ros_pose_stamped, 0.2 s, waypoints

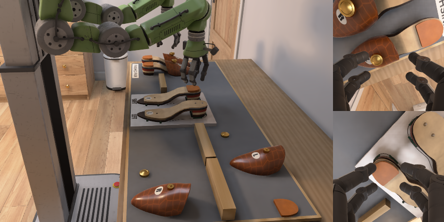R 486 -59 120, 1 0 -100, -68 -73 0, 37, tips 19 -26 147, 18 27 147, -18 27 147, -18 -27 147. L 423 385 122, 0 -1 -100, -89 45 -1, 61, tips 19 38 146, 18 -38 146, -18 -39 147, -18 38 147. Base. Camera 281 -1115 565, 8 87 -48, 100 -9 1
right_pose: {position: {x: 0.4857, y: -0.0590, z: 0.1198}, orientation: {x: -0.930, y: 0.367, z: -0.004, w: 0.000}}
right_gripper: {position: 0.0369}
right_thumb: {thumb_x: 0.0187, thumb_y: -0.0262, thumb_z: 0.1469}
right_index: {index_x: 0.0184, index_y: 0.0267, index_z: 0.1467}
right_middle: {middle_x: -0.0184, middle_y: 0.0265, middle_z: 0.1468}
right_ring: {ring_x: -0.0184, ring_y: -0.0271, ring_z: 0.1468}
left_pose: {position: {x: 0.4230, y: 0.3850, z: 0.1216}, orientation: {x: 0.526, y: -0.850, z: 0.004, w: 0.001}}
left_gripper: {position: 0.0609}
left_thumb: {thumb_x: 0.0188, thumb_y: 0.0384, thumb_z: 0.1463}
left_index: {index_x: 0.0184, index_y: -0.0384, index_z: 0.1465}
left_middle: {middle_x: -0.0184, middle_y: -0.0385, middle_z: 0.1466}
left_ring: {ring_x: -0.0184, ring_y: 0.0382, ring_z: 0.1467}
base: {forward: 0.0000, left: 0.0000, turn_left: 0.000}

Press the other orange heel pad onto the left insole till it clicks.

right_pose: {position: {x: 0.4856, y: -0.0645, z: 0.1194}, orientation: {x: -0.930, y: 0.367, z: -0.003, w: 0.004}}
right_gripper: {position: 0.0371}
right_thumb: {thumb_x: 0.0179, thumb_y: -0.0266, thumb_z: 0.1469}
right_index: {index_x: 0.0184, index_y: 0.0263, index_z: 0.1467}
right_middle: {middle_x: -0.0184, middle_y: 0.0264, middle_z: 0.1469}
right_ring: {ring_x: -0.0184, ring_y: -0.0275, ring_z: 0.1471}
left_pose: {position: {x: 0.4230, y: 0.3795, z: 0.1240}, orientation: {x: 0.526, y: -0.851, z: 0.001, w: -0.001}}
left_gripper: {position: 0.0607}
left_thumb: {thumb_x: 0.0188, thumb_y: 0.0382, thumb_z: 0.1463}
left_index: {index_x: 0.0184, index_y: -0.0388, index_z: 0.1465}
left_middle: {middle_x: -0.0184, middle_y: -0.0382, middle_z: 0.1466}
left_ring: {ring_x: -0.0184, ring_y: 0.0379, ring_z: 0.1467}
base: {forward: 0.0000, left: -0.0413, turn_left: -0.001}
